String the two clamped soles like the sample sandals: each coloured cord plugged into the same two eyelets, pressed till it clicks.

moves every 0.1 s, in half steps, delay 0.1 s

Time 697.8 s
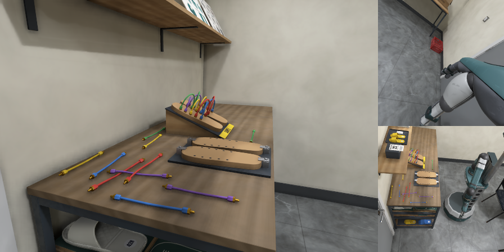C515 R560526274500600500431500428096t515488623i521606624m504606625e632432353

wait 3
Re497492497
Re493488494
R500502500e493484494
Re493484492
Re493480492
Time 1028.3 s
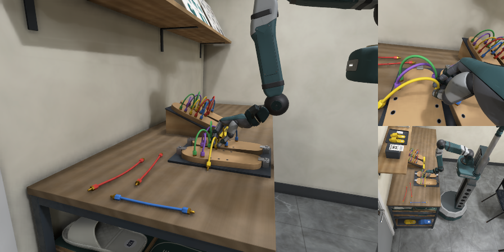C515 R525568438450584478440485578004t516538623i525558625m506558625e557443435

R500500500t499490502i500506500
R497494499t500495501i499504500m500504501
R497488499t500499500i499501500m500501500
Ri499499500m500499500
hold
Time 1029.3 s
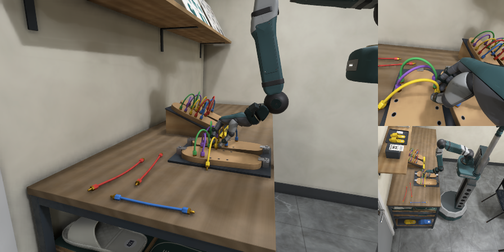C515 R525567438450584477439485578010t515534624i524559626m507559626e558442435

Rt500504500i500494500m500494500
Rt500504500i500495500m500495500
Rt500499500i500494500m500499500
Ri500493499
Ri500492498
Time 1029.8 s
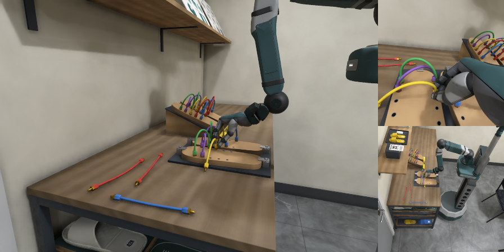C515 R525567438450584477439485578006t515533625i525553626m507555626e558441435

Rt500506499i499496499m500497499
Rt500511497i498496498m499495498
Rt501512497m499495498
R498500501t501513497i498495498m499495498
Rt501513496
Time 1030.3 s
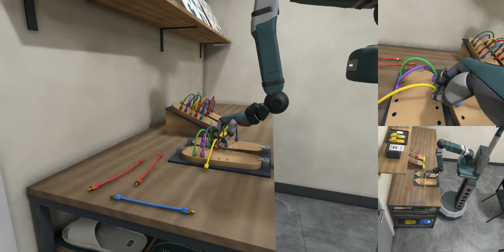C515 R525567438451584477439485578003t515535625i524552626m506554625e558441435

Rt501514496i498494498
Rt501514495i498493497m500493497
R498502501t501517494i498491496m500492496
R499504503495502498500t502524491i497488495m499489494
R498506505492506496500t502526489i496487494m499487493
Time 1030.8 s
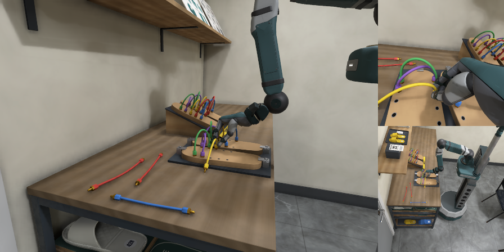C515 R524567438451584477440487579001t516536625i525551625m506554626e558441435

R500514504t502527489
R503520503497502499500
R501520502
R497520499
R499522496i495486494
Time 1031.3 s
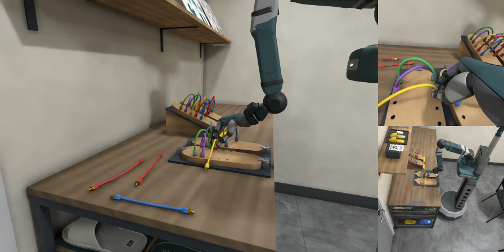C515 R524568439450583476442489581001t517537624i525552625m508555626e558442435

R502524495
R500524496500498496500
R497524497
R498526501
R500526504499502496500
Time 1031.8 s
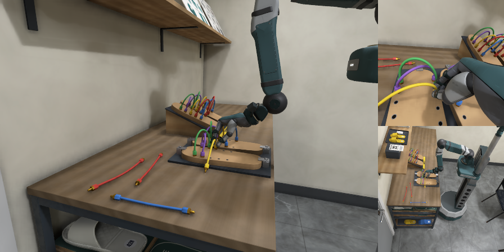C515 R524568439450583476441488580001t516538624i523553626m508555626e558442435

R504526505
R507526502
R508526497
R504526494500498496500
R503528497
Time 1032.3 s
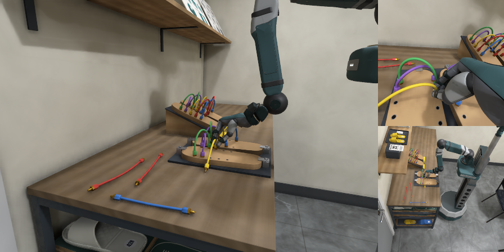C515 R524568439449583476442488580001t516539624i523553626m508556627e557442435

R500526500
R501516502498500494500
R501508502
R500506500
hold
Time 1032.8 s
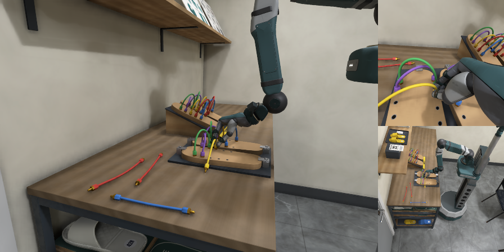C515 R524567439451583476442489580001t516538624i523553626m508555627e558441435

hold
R500506500t503528487i497483493m497484491
Rm497483491
R503512501
R505520502t502530486
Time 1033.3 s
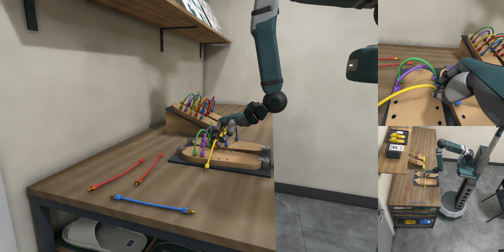C515 R524567439451584475441489580000t517538624i525551626m509555627e558441435

R503522503499500498500
R499522503
R496524500
R496526495
R497528492500498496500
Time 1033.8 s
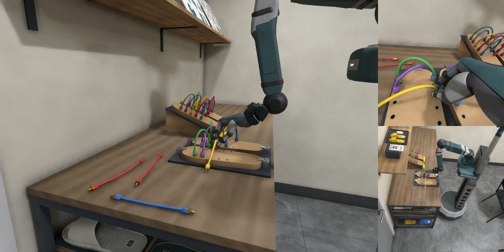C515 R524568439450583475442489581000t518538624i526551626m509555627e558442435

R500528494500498496500
R504530494
R505532496
R504534499
R500532500
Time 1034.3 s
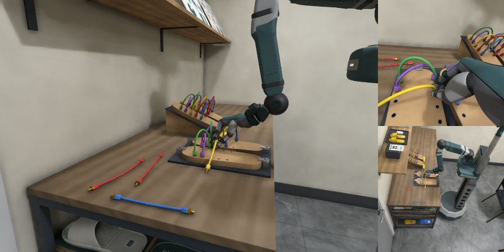C515 R525568439449583476442488580000t518539624i526552626m510556627e557443435

R498518501
R497506499
R497504499
hold
hold
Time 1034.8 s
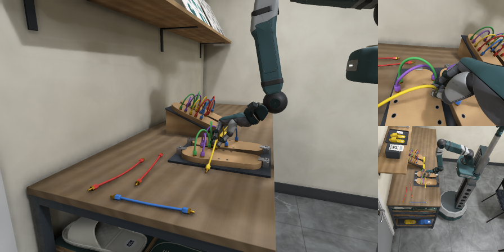C515 R525568439451584475441489580000t518538624i526552626m509556627e558441435

R497506499t501526488i494486494m496484491
Rt499512495i497496498m497493495
Rt498496499i499509500m497505498
Rt498490500i499509499m498510499
Rt498488501i499513499m499511499
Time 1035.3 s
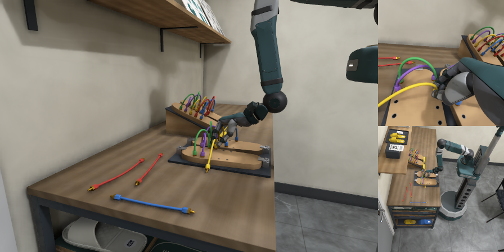C515 R524568438452584475441490580009t516535623i524559626m508559625e558441435

Ri500511499m499508500
Rt500497501i500506500m499502500
hold
R501486504
R509464507500502500500
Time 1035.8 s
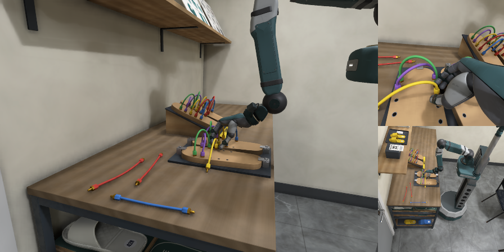C515 R525567439452584475441490580023t515527625i524566625m507566625e558440435

R510448498502500499500
R501444478503492497500t500500499i500500501
R487456458507482491500i500499500
R476476441510474488500
R472492429512468487500
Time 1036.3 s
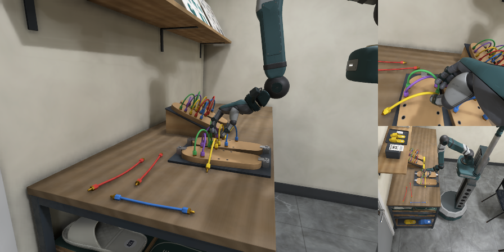C515 R524556432459588474432490572023t515528624i524566625m507566625e562426428

R468498426512468487500
R470506426510468488500
R470514426511468490500
R474532435510472492500
R479552450508478493500
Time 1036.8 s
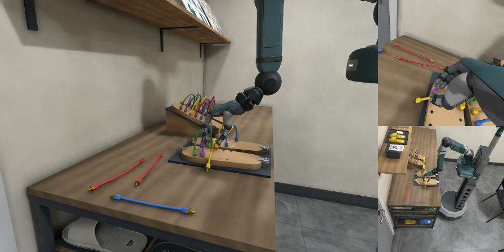C515 R516559413476594475413491549023t515527624i524566625m507566625e559426415

R489550470505488496500
R495528487
R500506496500498500500
R502500499500500500500
hold
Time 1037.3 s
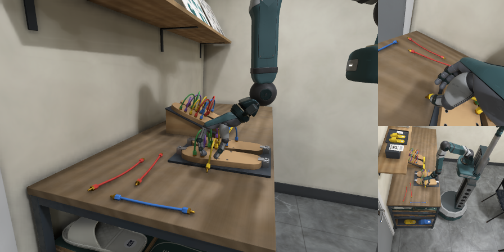C515 R515566409480595476410492543023t515527624i524566625m507566625e556432413

R496506501500500494500
R493514505500500483500
R494520507499500481500
R495526504501498487500
R496528501502498493500
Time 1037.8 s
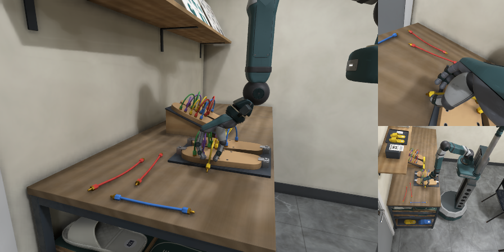C515 R514570410489596475410501543023t515527624i524566625m507566625e556431413

R497526497
R501518497
R499508498500500500500
R500502500
hold
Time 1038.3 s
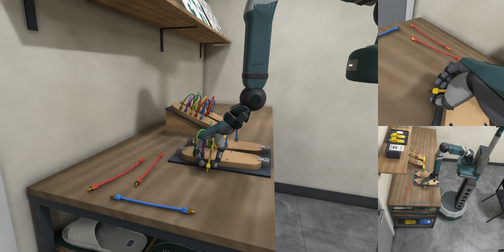C515 R514574410492597475409503542023t515527624i524566625m507566625e554436413

hold
Rt500504500i500496500m500495500
hold
Ri500496500m500495500
Rt500503500i500495500m500495500
Rt500503500m500495500
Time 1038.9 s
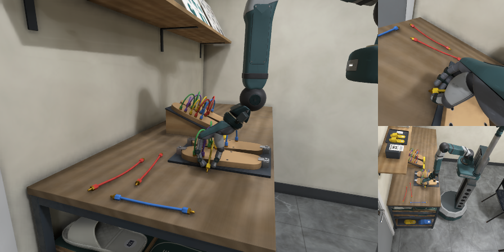C515 R514574410492597475409503542014t515531624i524561625m507560625e554436413

Rt500503500i500495500m500495500
Rt500503500i500495500m500494500
Rt500499500i500495500m500499500
Ri500495500
Rt500501500i500497500m499497499
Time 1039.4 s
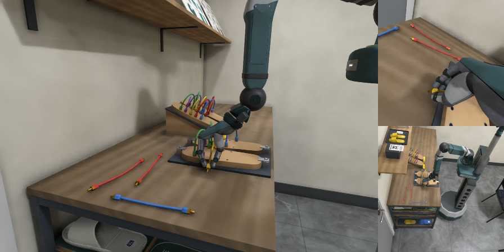C515 R514574410492597475409503542008t515532624i524555626m507556626e554436413

Rt500508498i499498499m499494498
Rt501513496i499497498m499493497
hold
Ri499496498m500494497
hold
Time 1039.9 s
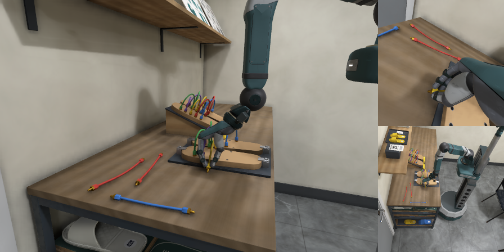C515 R514574410492597475409503542004t515535624i524553625m506554626e554436413

Rt501510497
hold
R501492502503498501500
R501476504507492502500
R503468508513484501500
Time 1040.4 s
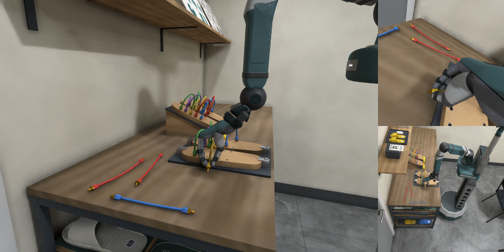C515 R514572410492597477408501540004t516535624i524553625m507554626e555434413

R506472511520478501500
R507478512524474502500
R505480513524472502500
R505480513524474502500
R505480513525474504500
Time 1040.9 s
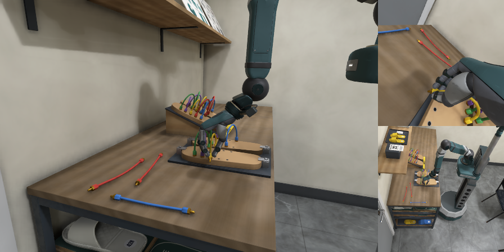C515 R515566414493600496402494517004t516535624i524553625m507554626e558428414

R503486509524472502500
R499490503524472502500
R495494498522472502500
R492498496522472502500
R492500495522472502500
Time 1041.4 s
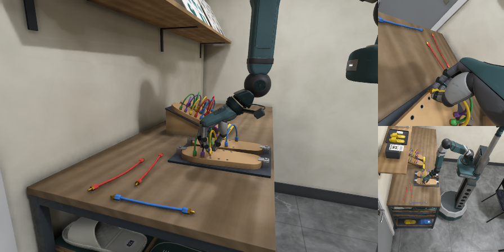C515 R515564416490598516401491490004t516535624i524553625m507554626e559426413

R491498493522472502500
R491498493522472502500
R491500493522472502500
R499504498520478503500
R512508508514486503500
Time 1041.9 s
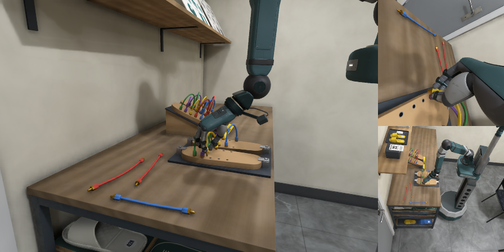C515 R513563415482593531406494466004t516535624i524553625m507554626e558427411

R516512513509494501500
R510516509
R506514504
R503508501
hold
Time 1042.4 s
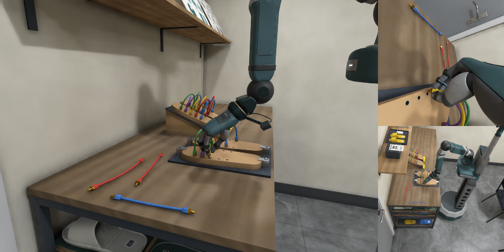C515 R515566417480591536408495462004t516535624i524553625m507554625e557430412

Rt501512497m499493497
Rt501514496i499495498m499492496
R500498500t501515495i498494498m499491496
R500494500
R501492502t501512496i499495498m499492496
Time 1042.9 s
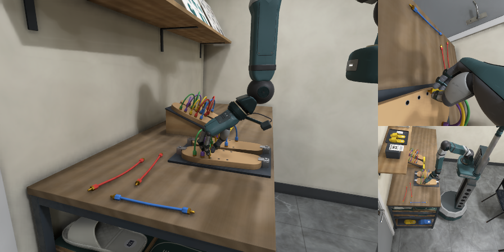C515 R515566417480591536408495462003t516535624i523553625m506554626e557430412

R507496506500502500500t501510497m500493497
R509502507
R506510504i499496499
R501510502
hold
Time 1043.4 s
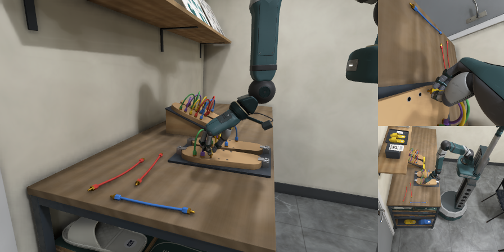C515 R516567418481591536407495463004t516535624i524553625m507554626e557430412

Rt501513496i499495498m499492496
Rt501514496i498494498m499491496
Rt501516495i498493497
R500504500
R498504501m498490495
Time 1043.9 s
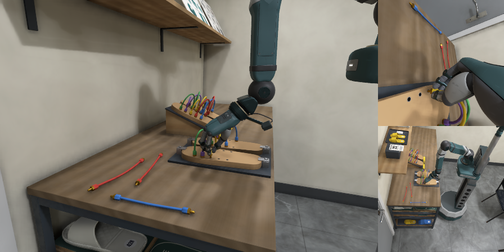C515 R516567418481591536407495463003t516535624i523553625m507554626e557430413

R497504499
R500504496
R503504497
R506504500
R505504502
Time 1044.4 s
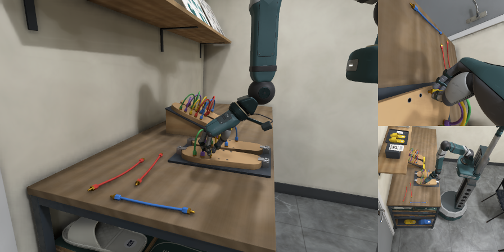C515 R516567418481591536407495463003t515535624i523552625m506554626e556431412

R502504506500502500500
hold
R500504500
R499504498
hold
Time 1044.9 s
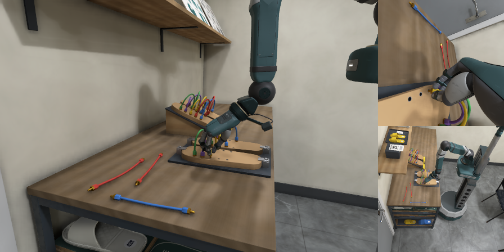C515 R516567418480591536407494464002t515535624i523553625m506554626e556431413

hold
R502508495511486496500t503523491i498490496m500487493
R504512492521476492500t503526489i497488495m499485492
R504520492517480494500
R507526495t502527488i497488495
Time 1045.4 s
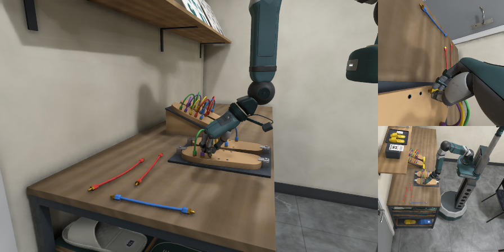C515 R516567417478588542411500454002t516535624i523552625m509553626e556431412

R506524500t502528488
R503522503499502496500
R503518503
R506520504
hold
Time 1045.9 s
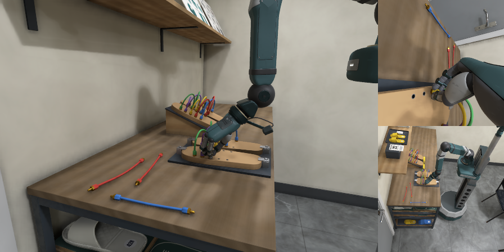C515 R516569417478588542412501453002t515534625i524550624m509553625e555433411

R504518500
R503510501
R501500502
R501500502
hold
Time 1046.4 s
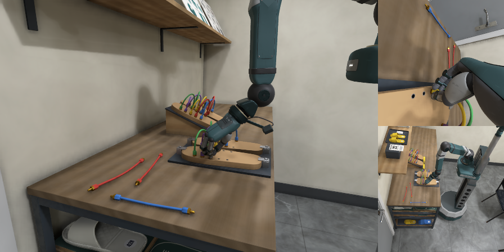C515 R516569417479588542412502453002t515534625i524550624m509553625e556432411

hold
Rt503527489i497491496m496487493
R503498501t501515495i499500499m497495497
R505478496500498500500t500501499i501509500m500505499
R505456492t500496500i501511501m501510500
R501442491491508499500t499493501i501511501m501511500
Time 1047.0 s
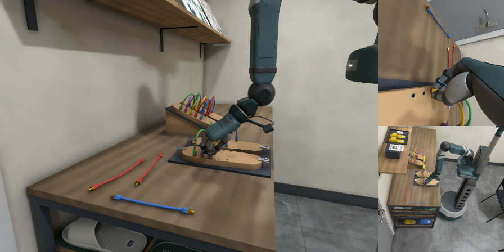C515 R517567417479588542412502452001t516537624i524553625m506554625e556430411

R497442492482518498500i500506501m500507501
R495450498478522499500m500502500
R493456498477526500500m500499500
R492458501477528500500i500499500
R492460501478526499500
